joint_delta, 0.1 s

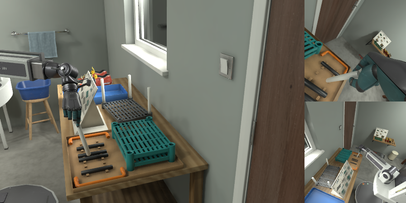R joints 30 89 40 -33 -69 57, 518 -373 229, -5 -1 -100, 15 -99 1, 1, tips 15 33 122, 16 63 122, 6 33 76, -8 30 69, -17 31 61. Torso joints 702. Base. Camera 617 -1507 738, 19 91 -36, 98 -21 -2

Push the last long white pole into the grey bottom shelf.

R431509510461426510499t500507498i501494499m500499498r499500496l501500498 B500500500
